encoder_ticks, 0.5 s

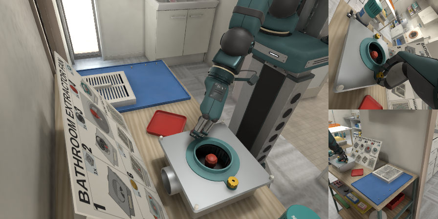R joints -26 34 117 -12 -25, 556 242 102, 21 -18 -96, 70 71 2, 14, tips 14 32 124, 21 61 125, 4 60 124. Torso joints 713. Base. Camera 837 544 496, -38 -67 -64, -89 45 5
1752,2438,3375,1916,1769,14,14,32,124,21,61,125,4,60,124,713,0,0,2048

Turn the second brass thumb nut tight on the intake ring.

1795,2442,3415,1865,2481,0,17,43,121,20,54,123,4,58,124,713,0,0,2048
